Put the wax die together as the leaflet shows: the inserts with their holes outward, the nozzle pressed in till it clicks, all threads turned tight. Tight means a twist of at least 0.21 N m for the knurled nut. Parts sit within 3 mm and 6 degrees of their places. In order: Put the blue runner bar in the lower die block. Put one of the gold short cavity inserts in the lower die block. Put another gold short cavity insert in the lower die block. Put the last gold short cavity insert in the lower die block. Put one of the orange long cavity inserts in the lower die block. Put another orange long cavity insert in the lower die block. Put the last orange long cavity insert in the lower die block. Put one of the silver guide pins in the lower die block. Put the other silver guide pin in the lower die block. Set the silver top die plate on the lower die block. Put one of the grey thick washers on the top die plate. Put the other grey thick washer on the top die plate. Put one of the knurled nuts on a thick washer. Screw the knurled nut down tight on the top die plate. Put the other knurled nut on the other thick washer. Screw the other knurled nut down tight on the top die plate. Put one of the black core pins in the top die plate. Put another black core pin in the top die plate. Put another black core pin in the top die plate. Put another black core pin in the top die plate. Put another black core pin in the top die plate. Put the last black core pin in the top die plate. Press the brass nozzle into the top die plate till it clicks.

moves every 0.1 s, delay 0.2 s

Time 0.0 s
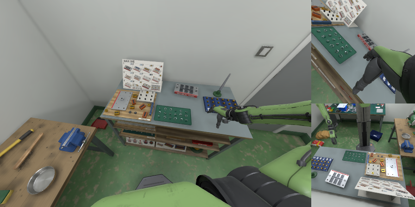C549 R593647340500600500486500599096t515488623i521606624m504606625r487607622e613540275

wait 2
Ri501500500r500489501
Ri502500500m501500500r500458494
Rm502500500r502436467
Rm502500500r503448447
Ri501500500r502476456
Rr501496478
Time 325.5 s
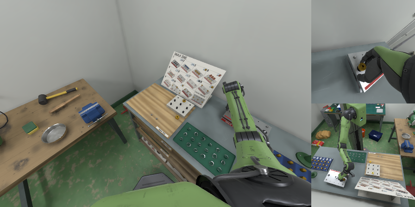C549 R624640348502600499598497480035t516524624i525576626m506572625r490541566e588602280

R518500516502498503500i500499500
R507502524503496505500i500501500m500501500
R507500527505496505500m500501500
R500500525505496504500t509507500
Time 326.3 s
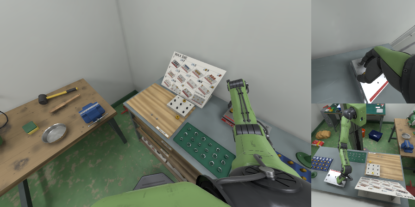C549 R628640359496600503599504487031t517524624i523571625m506570625r490541566e586598288

R491502464495507495500t498498500m499494499
R494501472496505496500m499490498
R504500488i499492499m500497499
R511499500i499494500
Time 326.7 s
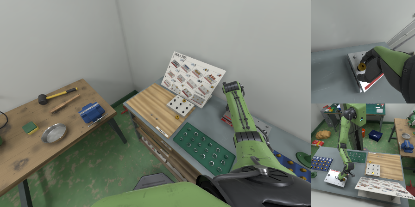C549 R624640349503600499598497480035t515524624i525577626m506572625r490541566e588602280

R509500503i500499500m500501500
Rm500501501
hold
hold
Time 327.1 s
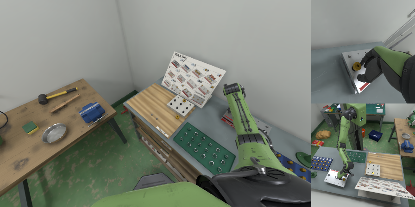C549 R627640347503600497598496479032t515523624i523570625m506570625r490541566e589601280

hold
R509498498499501499500
R517497497
R514498507500499501500
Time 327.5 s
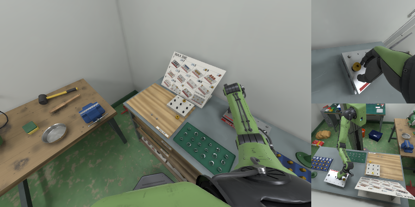C549 R627640347504600497598496479032t515523624i524570625m506571626r490541566e590600280

R505500519503497504500
R504501526504496505500
R505500528505495504500t508503500
R493500524504495503500t511508500
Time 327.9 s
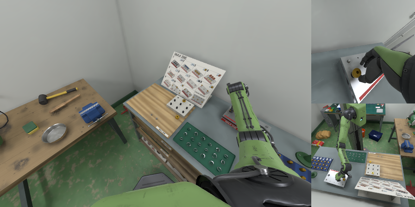C549 R632639352501600498598499481036t507519624i524570625m506570626r490541566e589597286

R477500515503496503500t508510499
R475499495500500500500t501503500
R486499476498505496500t498500500
R492501466496507495500
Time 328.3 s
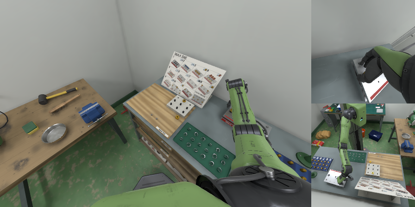C549 R626639359496600503599504487031t518524624i524570625m506570626r490541566e586598287

R493502466495506495500m498491497
R508500477495504496500m499493497
R524498492i498492499m500498499
R524499510500500501500i500498500m500501501
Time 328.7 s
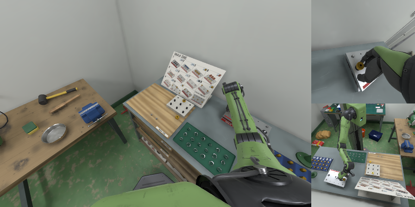C549 R624639347503600498598496480033t515524624i524573626m506570625r490541566e589602280

R512501521503497504500
R506501526504496505500i500501500
R505500527505495504500t509503501i500501500
R493500524504496504500t511508500
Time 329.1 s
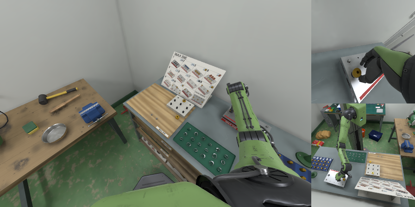C549 R632639352501600498598499481037t507518624i524570625m506571625r490541566e589597286

R477500515503496503500t508510499
R476499495500500500500t501503500
R486499476497504496500t498500500
R492501466496506495500
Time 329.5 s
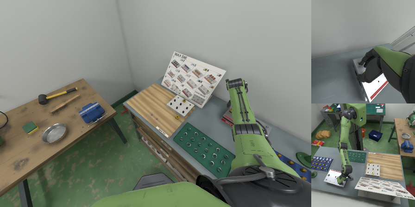C549 R626639359496600503599504487031t518524624i524570625m506571625r490541566e586598287

R493502466496506495500t498499500m499491498
R508500477496505496500i498494499m499492498
R524498492497503498500i498492499m500498499
R524499510500500501500i500498500
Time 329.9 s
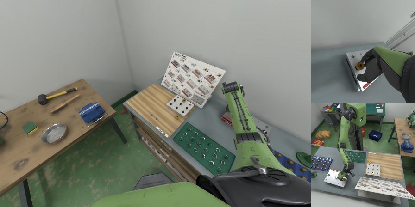C549 R624640347503600498598496480033t515524624i524574626m506571625r490541566e589602280

R512501521502497504500m500502500
R506501526504495505500
R505500527505495504500t509503500i500501500
R493500523504496503500t511508500
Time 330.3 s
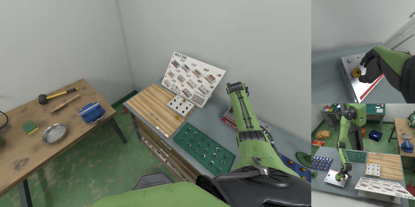C549 R632639352500600498598499481036t506518624i524570625m506570625r490541566e589597286

R477500515503496503500t508509499
R476499495500500500500t501502500
R486498476498504496500t498500500
R492501466496506495500m500498500
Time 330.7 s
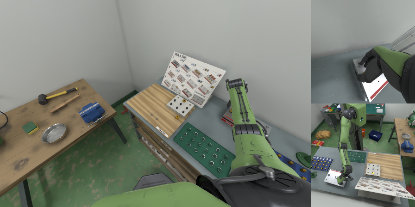C549 R626639359496600503599504487031t518524624i524571625m506571625r490541566e585598287

R491502466496506495500m499491499
R499501479496504497500i498494499m499492499
R508499494i498492499m500498500
R511499503i500497500
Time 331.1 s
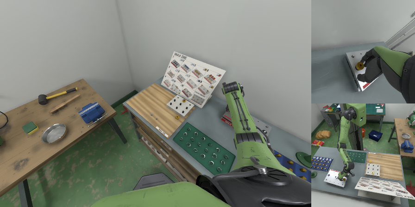C549 R623640347503600499598497480034t515524624i524574626m506571625r490541566e589602280

Ri500499500m500502500
Ri500501500
Ri500501500m500501500
hold
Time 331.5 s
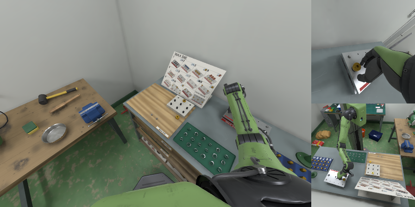C549 R627639347503600497598496479031t515524624i523569625m506570625r490541566e589601280

hold
R507500499
R512499500
R509499508501499501500
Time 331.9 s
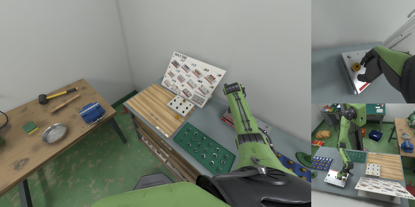C549 R627639347503600497598496479032t515524624i523570625m506571625r490541566e590600281

R504500518503497503500
R504500524504496504500t501500500
R506500524504496504500t503502500
R497500520503496503500t505505500
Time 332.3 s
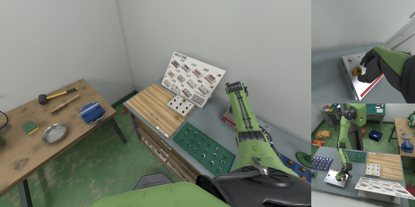C549 R631639352501600499598499481035t511520624i523570625m506571625r490541566e589598285

R486500512502497502500
R483499495500500499500t501501500
R489499478497504497500t499500500
R493501469496506495500t499499500
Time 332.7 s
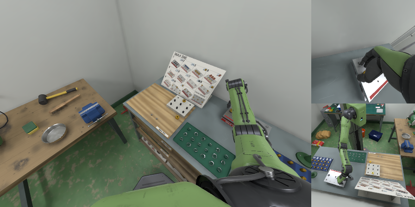C549 R628639359497600503599504486031t516524624i523570625m506571625r490541566e586598287

R495502469496506495500m499495499
R504500481497504497500
R515498496498501499500i500497500
R516498511500499501500i500499500
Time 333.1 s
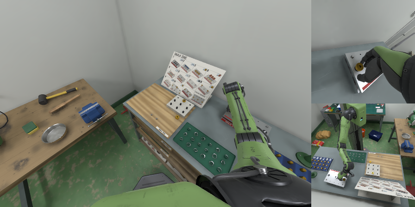C549 R625640347503600498598496479033t515523624i524571625m506571625r490541566e589601280

R509500520502497503500
R505501523504496504500
R504500524504496504500t505502500
R497500520503496503500t507505500
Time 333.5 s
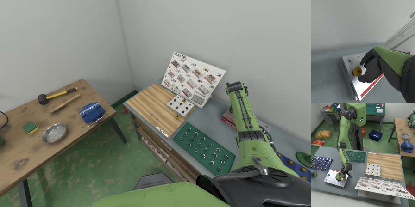C549 R630639352501600499598499481035t509520624i524570625m506570625r490541566e588598285

R486500513502497502500t504505500
R484500495500500499500t501501500
R489499478498504496500t499500500
R493500469496506495500
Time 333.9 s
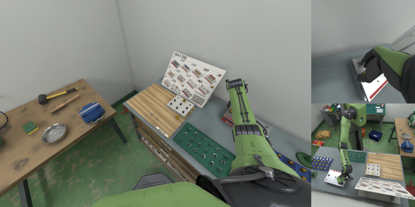C549 R628639358497600503599504486031t517524625i524570625m506570625r490541566e586598287

R493501469496506496500
R498500481497504497500
R505499495499501499500
R507499502499500500500
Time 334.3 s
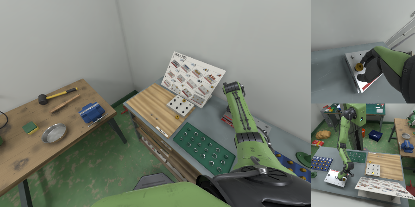C549 R625639348503600498598496479032t515523625i524572626m506570625r490541566e589601280

hold
hold
hold
hold
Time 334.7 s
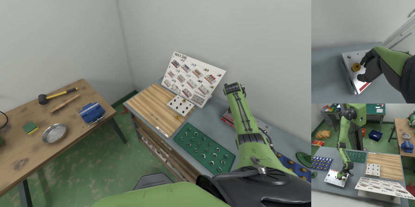C549 R627639347503600497598496479032t515523625i524570625m506570625r490541566e589601280

hold
R501501505500497501500t500498500i500502500m500502500
R501501510501494501500
R501502513500489500500
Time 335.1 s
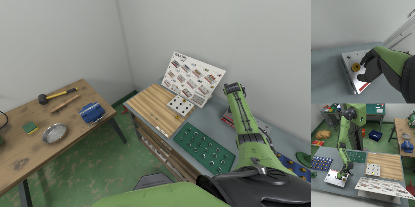C549 R627639348503600497598496479032t515523625i524570625m506570625r490541566e590600281

R501502512499485499500
R501501507498484498500
R500500503498485496500
R499500501498485496500
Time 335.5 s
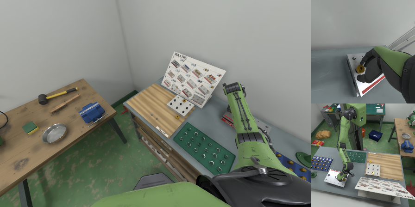C549 R628640352504600497600496496035t515521625i524572625m506572625r490541566e590601281

R498500500497485496500
R498500501497484495500
R498500500497485495500
R499500500499490496500
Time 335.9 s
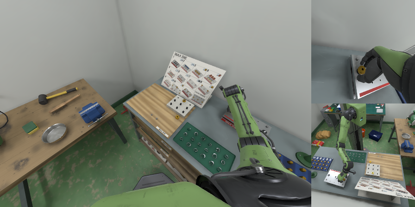C549 R628640353511599494598490517035t515521625i524572625m506572625r490541566e592602276

hold
hold
hold
Rt500509500i500492500m500491500
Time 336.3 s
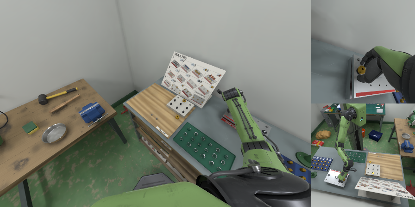C549 R628640353516599495595486529036t515521625i524572625m506572625r490541566e593602273

Rt500505499i500498499m500498499
Rt501517496i499492498m500492497r500500498
Rt500505500i500495500m500495500r500499500
Rt500497501i500498501m500497501
Rt501509498i499497500m500497499r499500500
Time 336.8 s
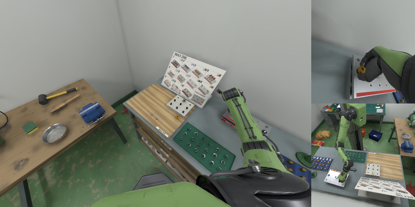C549 R628640353516599495595487529023t515529624i523567624m506567624r490541565e593603273

Rt503525491i498491497m500491495r500500497
R499501500t504536483i498485494m499485492
R500500500500502501500t504534484r500500497
R501500501501507503500t504534485i498482494m499483493r500500497
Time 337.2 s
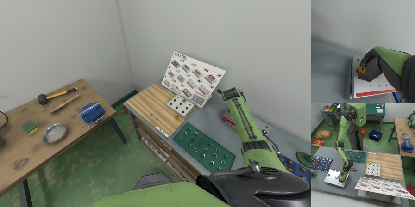C549 R628640353516599495595487529020t515530624i523566625m506565624r490540564e593603273

R502499501502511504500
R502499500502512504500r500500497
R501500499502512504500t507535484r500501497
R501500499502513504500
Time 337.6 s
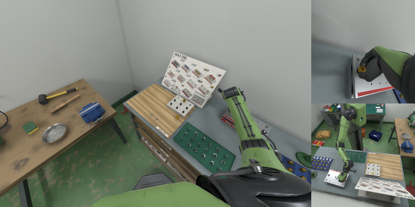C549 R628640353511599495598490519019t513531624i523565625m505564624r490540561e591602277

R501500499502513504500
R501500499502513503500t509535484r500501498
R501500499502512503500
R501500499502511503500
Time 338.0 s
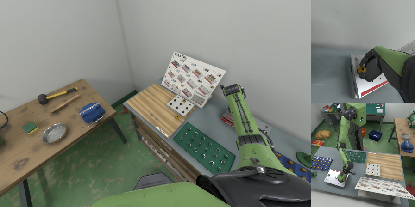C549 R628640353505600496600495501018t512531624i524564625m505564624r490541558e590601281

R500500499502511503500r500501499
R500500500502510502500
R500500500502510502500
R500500499502510502500
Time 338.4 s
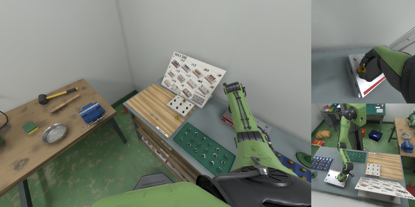C549 R628640352501600499599499486018t513530624i524564625m505564624r490542556e588600283

R500500500501511503500t510536483m500485494
R500500500501511503500
R500500500501510502500
R500500499502509502500
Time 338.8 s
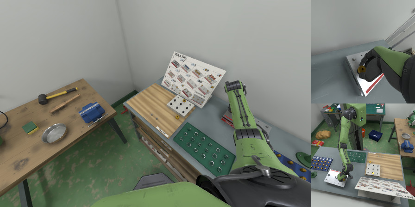C549 R628640352498600502596502472018t512530624i524564625m505564624r490543556e587598286

R500500500501509502500
R500500500501509502500t511536483m500486494
R500500500501510502500
R500500500502511502500
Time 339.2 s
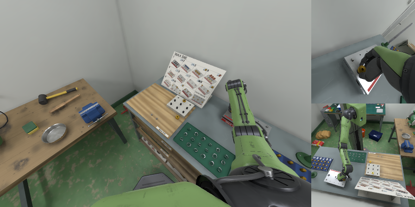C549 R628640352497600504592505461018t512530624i524564625m505563624r490543556e586597289

R500499500502511502500t512537482i497484494
R500499500502511502500
R500499500501511502500
R500499500501510502500
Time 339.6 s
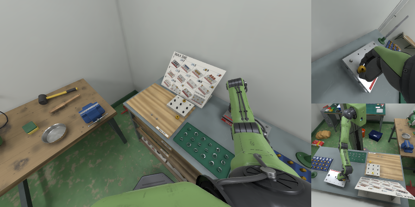C549 R628640352496600507586507449018t512530624i524563624m506563624r490543556e586595291

R500499501501508502500t512537482m499487495
R500499501501505501500
hold
hold
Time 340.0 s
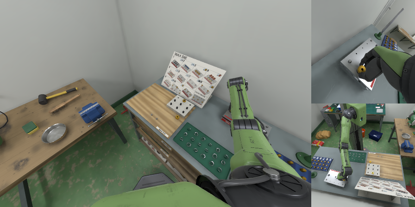C549 R628640352495600508579509439018t513530624i524563624m506563623r490543556e585593293

Rt510529488i497488496m500491497
Rt503510497i499496499m500497499
Rt500499500i500501500m500501500
Rt500498500i500502500m500502500
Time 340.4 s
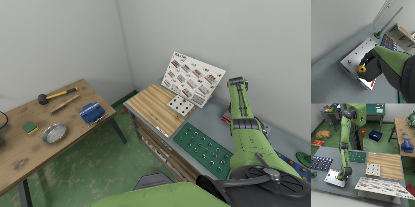C549 R628640352495600509578509439019t514529624i524564624m506563623r490543556e585593293

R500499501t500498500i500503500m500504500
Rt500497499i500504500m500504500
R500500501t501493500i500507501m500507501r500498504
Rt502494500i500505501m500505502r500499505
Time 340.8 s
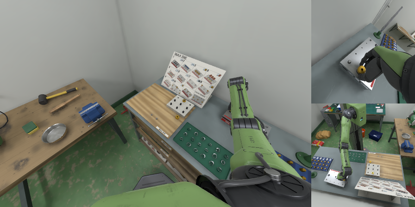C549 R628640352495599509578510438026t513526624i524567625m506566623r490543556e585593294

Rt502497500m501503501r500499505
Rt501500500i499500500m501501501r500499506
Rr500499505
Rt500501500
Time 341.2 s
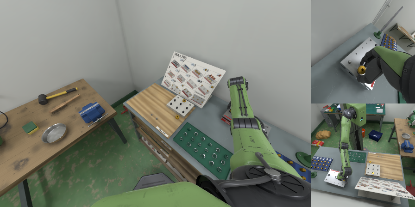C549 R628640352494599509578510438036t515521624i524572625m506571625r490541562e585593294

Rr500500502
hold
hold
R500500500499495499500
R500500500499489499500
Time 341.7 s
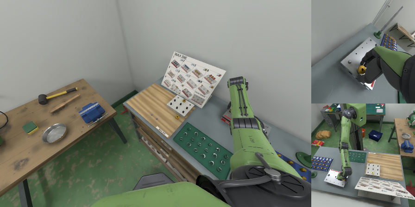C549 R628640352494599509578510438035t515521624i523572625m507572625r490540566e585593294

R500499500498486498500
R499499500498486498500
R499500500498484498500
R499500501497482497500
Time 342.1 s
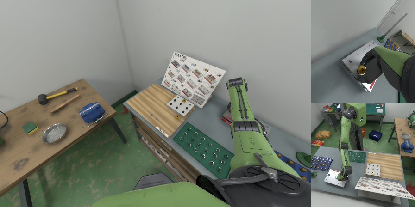C549 R628640352495600506588507452035t515521624i523572625m507572625r490540566e586596291

R500500501497482497500
R499499501497483497500
R499500501497483496500
R499500500497483496500
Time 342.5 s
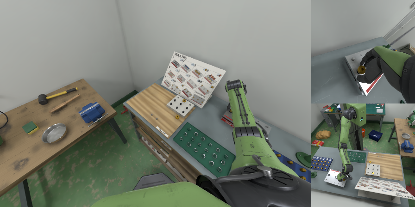C549 R628640352499600501597501475035t515521624i523572625m507572625r490540566e588598286

R499500500497483496500
R498500501497483496500
R498500501497482495500
R499500501497481494500
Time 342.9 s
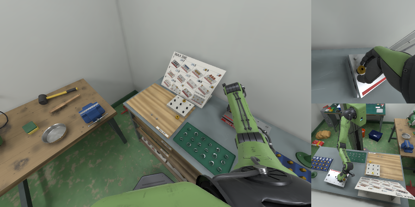C549 R628640352505600496600495500035t515521624i523572625m507572625r490540566e590601280

R499500500497481494500
R498500501497483495500
R498500501498490497500
hold
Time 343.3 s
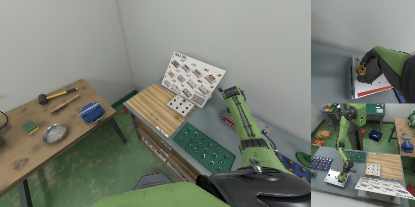C549 R628640352514599494596488526035t515521624i523572625m507572625r490540566e592602274

hold
R500500500500500500500
Rt500503500i500496500m500496500
Rt500511500i500489500m500489500
Rt500509500i500492500m500492500
